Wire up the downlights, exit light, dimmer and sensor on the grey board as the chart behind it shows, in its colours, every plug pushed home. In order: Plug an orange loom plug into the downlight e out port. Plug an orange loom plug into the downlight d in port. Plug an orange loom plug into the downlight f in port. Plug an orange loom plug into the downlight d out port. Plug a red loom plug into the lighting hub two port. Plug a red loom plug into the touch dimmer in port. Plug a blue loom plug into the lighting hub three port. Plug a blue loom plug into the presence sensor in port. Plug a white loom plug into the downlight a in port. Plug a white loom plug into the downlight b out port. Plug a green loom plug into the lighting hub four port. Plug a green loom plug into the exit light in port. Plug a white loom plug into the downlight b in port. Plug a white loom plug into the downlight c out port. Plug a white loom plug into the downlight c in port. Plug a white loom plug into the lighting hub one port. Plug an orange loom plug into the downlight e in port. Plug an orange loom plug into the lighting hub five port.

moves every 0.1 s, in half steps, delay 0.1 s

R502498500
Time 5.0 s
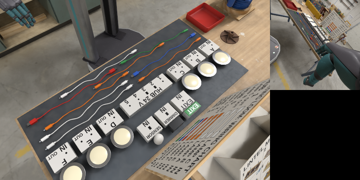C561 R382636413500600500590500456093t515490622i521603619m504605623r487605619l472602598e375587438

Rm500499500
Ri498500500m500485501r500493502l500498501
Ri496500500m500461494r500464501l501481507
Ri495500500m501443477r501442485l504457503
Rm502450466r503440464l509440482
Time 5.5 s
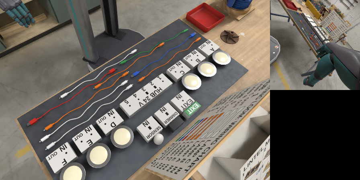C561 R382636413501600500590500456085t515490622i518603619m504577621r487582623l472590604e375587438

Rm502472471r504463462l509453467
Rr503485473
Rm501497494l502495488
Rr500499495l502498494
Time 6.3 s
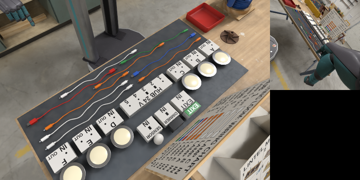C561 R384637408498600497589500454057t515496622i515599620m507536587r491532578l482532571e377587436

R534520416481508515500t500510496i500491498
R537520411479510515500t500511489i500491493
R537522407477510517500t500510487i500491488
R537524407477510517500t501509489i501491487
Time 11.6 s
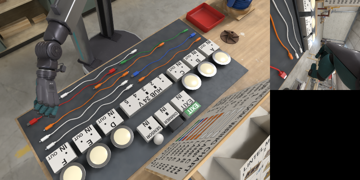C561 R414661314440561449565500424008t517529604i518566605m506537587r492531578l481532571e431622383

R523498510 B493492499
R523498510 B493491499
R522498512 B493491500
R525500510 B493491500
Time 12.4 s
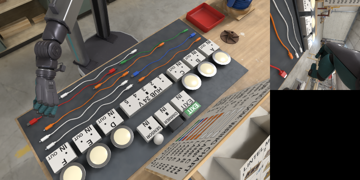C561 R414660315440561449564500424008t517529604i518566605m506537587r492531578l481532571e430621384

R526498512 B492489499
R525498510 B492489500
R526498512 B491489500
R528500513 B491488500
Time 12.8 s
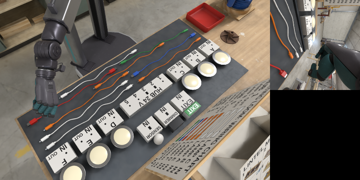C561 R413660315439561449564500423008t517529604i518566605m506537587r492531578l481532571e429621384

R528498515 B491488500
R530498513 B491488499
R530498513 B491488499
R530500515 B490488500
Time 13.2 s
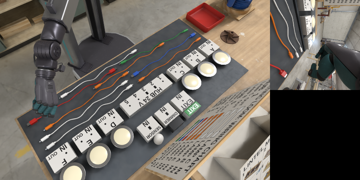C561 R413660315439561449564500423008t517529604i518566605m506537587r492531578l481532571e428621384

R530500515 B490487500
R530498515 B490487500
R532500513 B490487500
R532500515 B490487499
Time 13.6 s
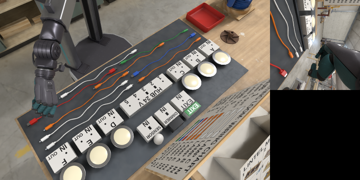C561 R413660315439561450564500423008t517529604i518566605m506537587r492531578l481532571e427621384

R530500515 B490487499
R532500515 B490487500
R532498515 B490487500
R532498515 B490486500
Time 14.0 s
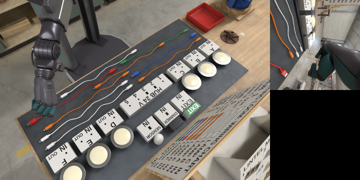C561 R413660315439561450564500423008t517529604i518566605m506537587r492531578l481532571e425621384

R534500515 B489486499
R534502513 B489486499
R532500515 B490486500
R534500515 B490486500
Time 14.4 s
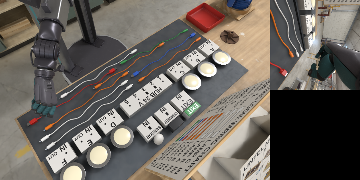C561 R412660315439561450564500423008t517529604i518566605m506537587r492531578l481532571e424621384

R534500515 B489486500
R532498517 B489486499
R532500515 B489486499
R536500516 B489486500
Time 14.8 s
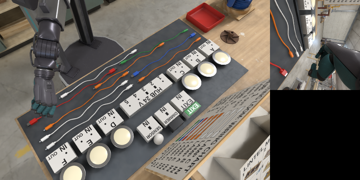C561 R412660315439561450564500423008t517529604i518566605m506537587r492531578l481532571e423621384

R536500516 B489486500
R534500515 B489486499
R534500515 B489485499
R532500515 B489486500
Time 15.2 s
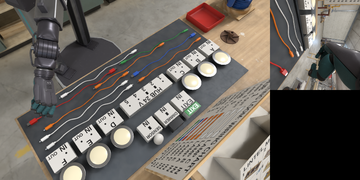C561 R411660315439561450564500423008t517529604i518566605m506537587r492531578l481532571e421621384

R532500515 B489486500
R536498516500498500500 B489486500
R534500515 B489486500
R534500515 B490486499
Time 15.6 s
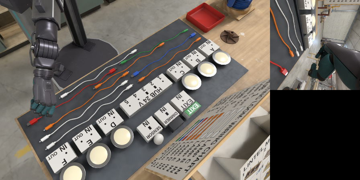C561 R411660315439561450564500423008t517529604i518566605m506537587r492531578l481532571e419621384

R534500515 B490486499
R532500515 B489486500
R532500515 B489486500
R532500515 B489486500
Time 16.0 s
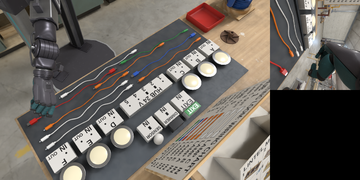C561 R411660315439561449564500423008t517529604i518566605m506537587r492531578l481532571e418621384

R534500513 B489486499
R534500515 B490486499
R532500515 B490486500
R532500515 B489486500
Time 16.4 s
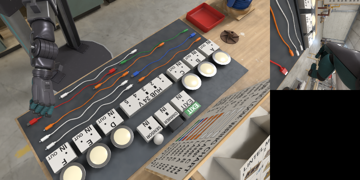C561 R410660315439561450564500423008t517529604i518566605m506537587r492531578l481532571e416620384

R530500515 B489487500
R530500515 B490487500
R532500513 B490487499
R532502513 B490487499
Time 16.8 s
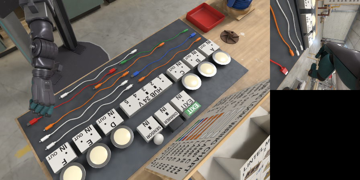C561 R410660315439561450564500423008t517529604i518566605m506537587r492531578l481532571e415620383

R528502514 B491487500
R530500514 B491487500
R531500513 B490488500
R529500512 B491488499
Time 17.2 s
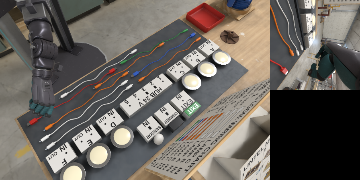C561 R410660315439561450564500423008t517529604i518566605m506537587r492531578l481532571e413620383

R529500512 B491488499
R529502510 B491488500
R527500512 B491489500
R527500512 B491489500
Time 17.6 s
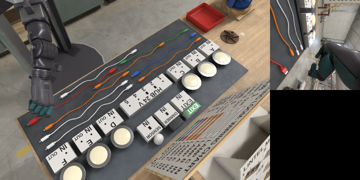C561 R409660315439561450564500423008t517529604i518566605m506537587r492531578l481532571e412620382

R527500512 B492489500
R527500510 B492489500
R525502510 B492490499
R525500512 B492490499
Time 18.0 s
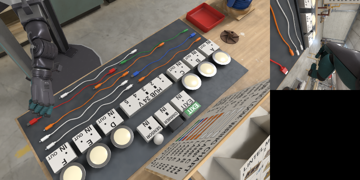C561 R409660315439561450564500423008t517529604i518566605m506537587r492531578l481532571e411620382

R525500512 B492490500
R523500509 B492490500
R521500509 B493491500
R523500509 B493491500
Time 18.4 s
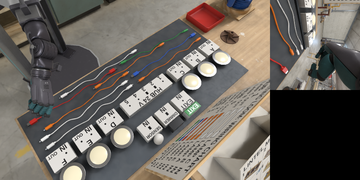C561 R409660315439561450563500423008t517529604i518566605m506537587r492531578l481532571e409620382

R523500509 B493491500
R521502507 B494491499
R519502507 B494491499
R519500507 B494492500
